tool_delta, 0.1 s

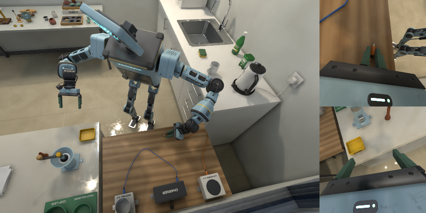R -535 891 579, -1 70 -71, -100 -1 1, 110. L 133 1027 456, -65 76 2, 3 0 100, 15. Base. Camera 1044, 6 82 56, 100 -7 0

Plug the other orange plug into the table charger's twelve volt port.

L500500500500500500485
